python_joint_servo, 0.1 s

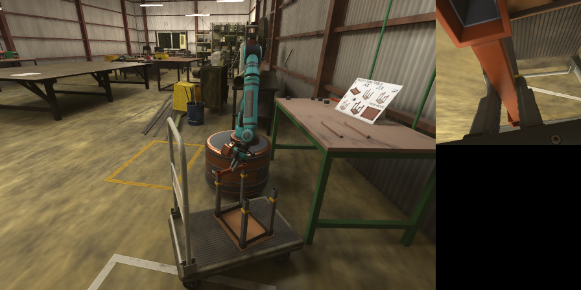R joints 94 23 126 -65 27 114, -82 -651 521, -43 -25 -87, 50 -87 0, 18. Base. Camera -163 -1858 1214, -1 91 -40, 100 1 1
arm.servo_j([1.647, 0.410, 2.201, -1.131, 0.475, 1.985])
arm.gripper.move(0.018)
base.move(0.000, 0.000, 0.000)

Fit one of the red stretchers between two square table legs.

arm.servo_j([1.648, 0.447, 2.207, -1.210, 0.459, 2.073])
arm.gripper.move(0.000)
